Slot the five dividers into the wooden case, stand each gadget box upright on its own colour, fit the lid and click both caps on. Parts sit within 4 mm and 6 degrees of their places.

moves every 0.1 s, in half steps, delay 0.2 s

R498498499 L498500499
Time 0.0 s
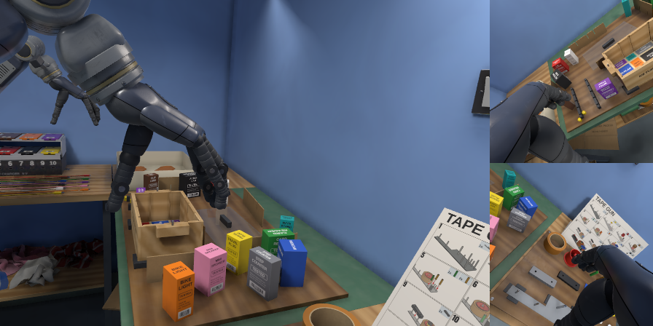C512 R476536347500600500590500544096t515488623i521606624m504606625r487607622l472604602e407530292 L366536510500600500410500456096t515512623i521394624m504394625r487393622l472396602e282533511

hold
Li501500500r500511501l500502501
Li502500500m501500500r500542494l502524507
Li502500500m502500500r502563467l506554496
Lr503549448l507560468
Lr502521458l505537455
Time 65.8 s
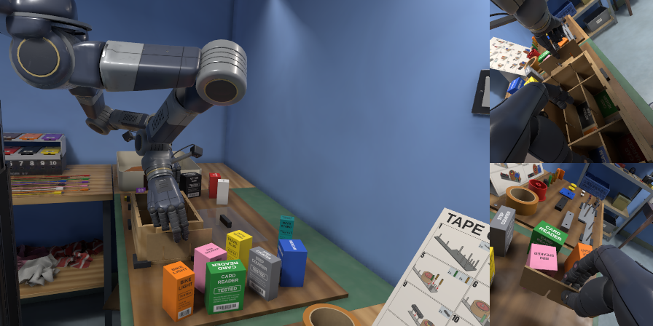C512 R466578428522598500531493405000t515540624i525552625m505553625r490541557l478541552e485491408 L439577492503599490450511586086t515504624i523403625m506403625r490460566l479461560e363537563

R487434525500544500500t502514495r500501499e491446514 L506474599503444502500
R485458535500556500500e494478520 L508490604502440504500
R484482537500560500500e500508514 L508500604502440504500
R486496534500558500500e504520509 L509502605503440502500
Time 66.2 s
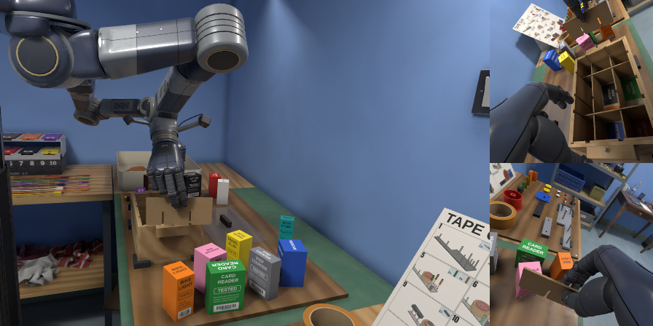C512 R464565433521598494502493400000t515539624i525552625m505553625r490542556l478542551e484481409 L440572511505600493422509562086t515504624i523403625m506403625r490460566l479461560e348532562

R487500532502558501500e503520507 L509502602503440502500
R487500532502558501500e502520508 L507502601502440504500
R484502533500558500500e503520502 L509502602502438504500
R484502533500558500500e502518501 L509502602502440504500
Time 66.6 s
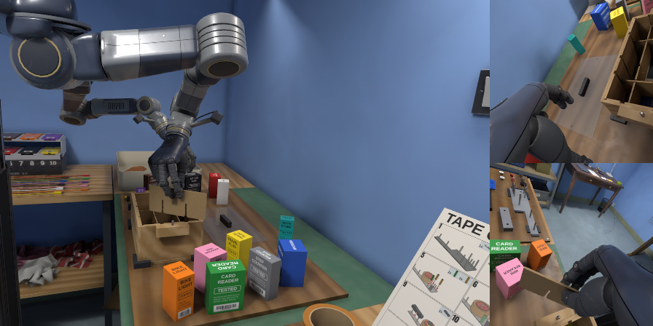C512 R461565440516598485458493410000t515539624i525552625m505553625r490542556l478542551e485485411 L442573535505600497402506520086t515504624i523403625m506403625r490460566l479461560e339533558

R487500532500558500500e503514492 L508502604502440504500
R487500532500558500500e503516488 L509502602502440504500
R485500531502558501500e502514485 L510502601502440504500
R486500529502558501500e502510482 L510512596501442506500
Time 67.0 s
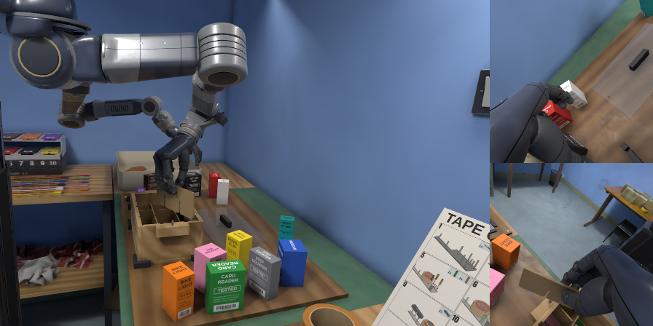C512 R457565448508597479422493437000t515539624i525552625m505553625r490542556l478542551e485489410 L444573559503600499404503474086t515504624i523403625m506403625r490460566l479461560e340536556

R488500530501558498500e503518473 L508528585500448504500
R488500530501558498500 L505540563501462503500
R486500529502558501500 L503544533502480501500
R485500528502558501500 L501534510
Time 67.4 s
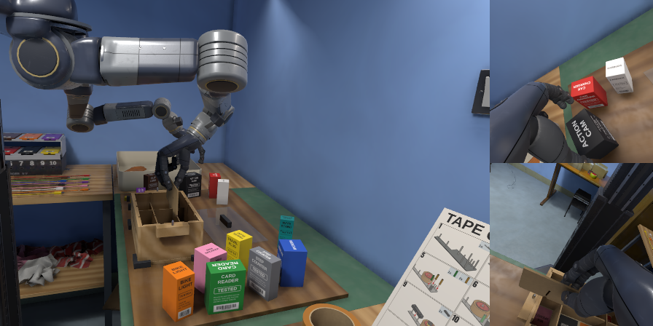C512 R454565455499598478403494478000t515539624i525552625m505553625r490542556l478542551e486492405 L446579579500600499421499439086t515504624i523403625m506403625r490460566l479461560e347540557

R485500528500560500500e499506468 L498514499
R486500529500560500500e497500463
R486500529501558498500e497502460
R486500529503558499500e495502459 L499500497
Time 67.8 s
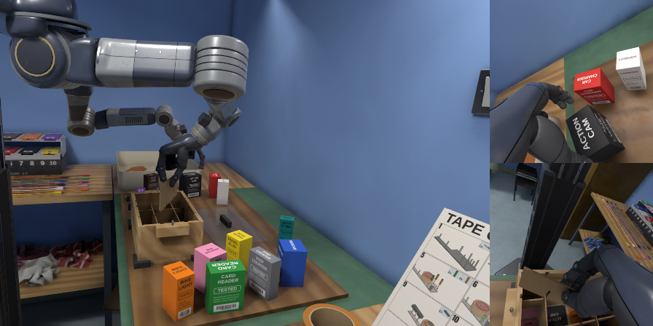C512 R450565464488598482405494529000t515539624i525552625m505553625r490542556l478542551e485494397 L446584580500600500422500437086t515504624i523403625m506403625r490460566l479461560e347542555

R486500529502558501500e495494464
R485500528500558500500 L499498497500498500500
R485500528500558500500
R485502528502558501500e494480475
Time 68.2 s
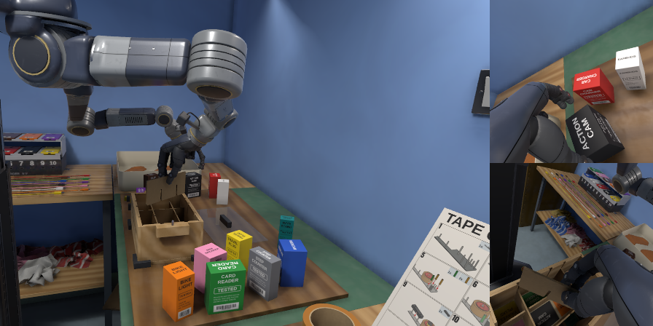C512 R448566470482598488423494564000t515539624i525552625m505553625r490542556l478542551e484493390 L446584580500600500423500437086t515504624i523403625m506403625r490460566l479461560e348542555

R485504528501558498500e495468492
R487510525501548498500e499466502
R492520516502532501500e500484514
R496520507502518501500
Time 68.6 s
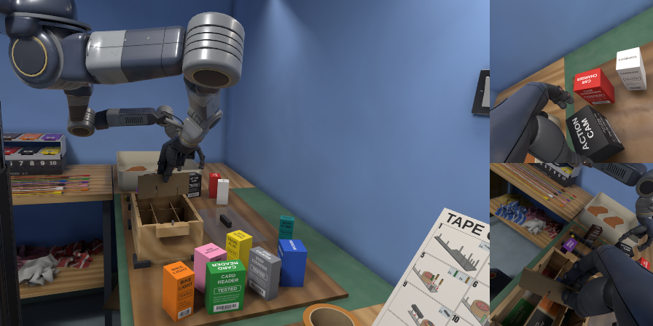C512 R444567477479598496456494589000t515539624i525552625m505553625r490542556l478542551e484487388 L446584580500600500423500436086t515504624i523403625m506403625r490460566l479461560e348542555

Ri497492497r500501499
R498500499
hold
hold
